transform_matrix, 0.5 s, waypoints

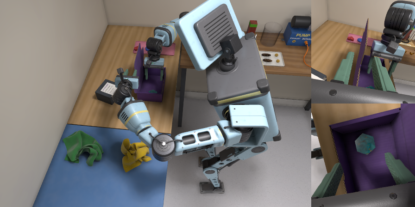R 456 -199 117, 3 32 -95, 100 -7 1, 78. L 561 -79 283, -6 -96 -26, -100 7 -1, 34. Base. Camera 351 835 1207, 6 -61 -79, -100 -6 -3
right matrix: 0.066 0.997 0.028 0.456 0.946 -0.072 0.315 -0.199 0.316 0.006 -0.949 0.117; gripper: 0.078
left matrix: -0.024 -0.998 -0.063 0.561 -0.258 0.067 -0.964 -0.079 0.966 -0.006 -0.259 0.283; gripper: 0.034
base: 0.000 0.000 0.000

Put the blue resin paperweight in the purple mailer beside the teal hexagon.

right matrix: 0.106 0.993 0.046 0.442 0.923 -0.115 0.368 -0.399 0.370 0.003 -0.929 0.128
left matrix: -0.023 -0.998 -0.063 0.561 -0.259 0.067 -0.964 -0.080 0.966 -0.006 -0.260 0.283
